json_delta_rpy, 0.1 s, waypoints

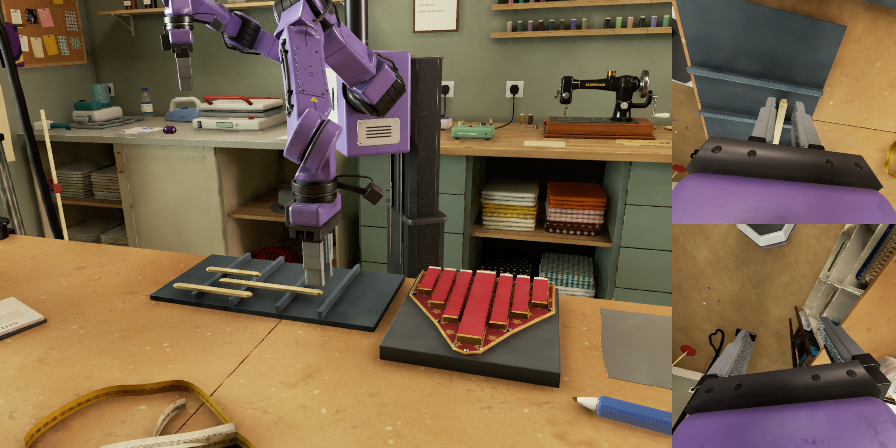R 487 41 314, 0 0 -100, 0 100 0, 94. L 303 680 57, 0 0 -100, 54 84 0, 25. Camera 455 1491 408, -21 -93 -31, -97 23 -3

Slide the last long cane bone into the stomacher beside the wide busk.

{"right": {"position": {"x": 0.0, "y": 0.5, "z": -0.1}, "rotation": {"roll": 0.0, "pitch": 0.0, "yaw": -0.3}}, "left": {"position": {"x": -0.7, "y": 0.0, "z": -24.7}, "rotation": {"roll": 0.0, "pitch": 0.0, "yaw": 0.6}}}
